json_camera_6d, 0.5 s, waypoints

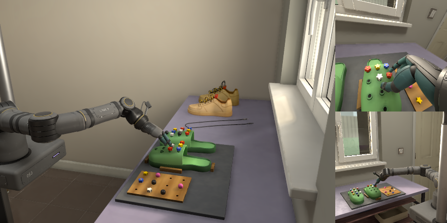R -5 124 1162, 50 65 57, 56 27 -79, 22, tips 13 16 104, 13 63 105, 5 37 61. Base. Camera 617, -1 -94 -33
{"arm": {"position": [-0.005, 0.124, 1.162], "rotation": [0.662, -0.715, 0.224, 0.556, 0.268, -0.787], "gripper": 0.022, "thumb": [0.013, 0.016, 0.104], "index": [0.013, 0.063, 0.105], "middle": [0.005, 0.037, 0.061]}, "base": [0.000, 0.000, 0.000]}

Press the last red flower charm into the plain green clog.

{"arm": {"position": [-0.008, 0.148, 1.176], "rotation": [0.662, -0.715, 0.225, 0.556, 0.268, -0.787], "gripper": 0.022, "thumb": [0.013, 0.016, 0.104], "index": [0.013, 0.064, 0.105], "middle": [0.005, 0.037, 0.062]}, "base": [0.000, 0.000, 0.000]}
